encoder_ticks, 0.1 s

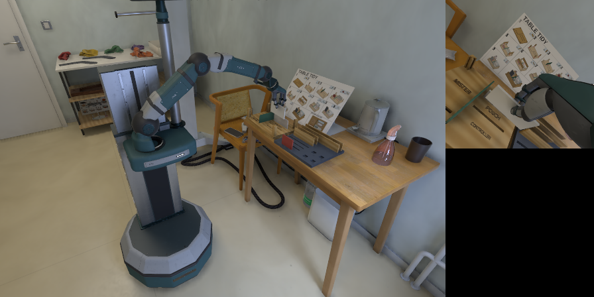R joints -88 45 66 30 -2, 71 731 903, 3 4 -100, 0 100 4, 1, tips 15 40 124, 23 56 125, 6 55 125. Torso joints 499. Base. Camera 1046 -155 1475, -73 39 -56, 48 87 -2
1047,2556,2800,2389,2022,1,15,40,124,23,56,125,6,55,125,499,0,0,2048

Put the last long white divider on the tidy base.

1041,2569,2809,2374,2017,0,16,49,121,22,51,123,6,50,122,499,0,0,2048
